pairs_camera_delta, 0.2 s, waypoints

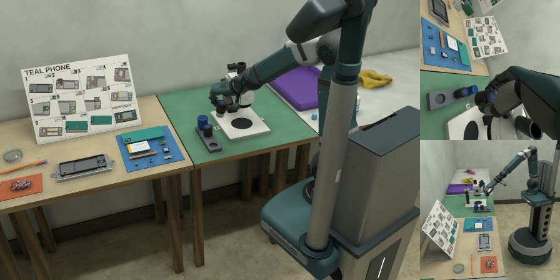R 42 -127 1548, 3 54 84, -82 -47 33, 30, tips 15 24 124, 21 69 125, 4 69 125. Base. Camera 947, -2 -83 -56

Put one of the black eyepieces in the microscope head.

position x=+17 y=-45 z=-22 rotation rx=+4.8 ry=-0.4 rz=+4.9 grip=-15 thumb thumb_x=+1 thumb_y=+15 thumb_z=-4 index index_x=-1 index_y=-10 index_z=-2 middle middle_x=+0 middle_y=-6 middle_z=-2 | base forward=+0 left=+0 turn_left=+0.0
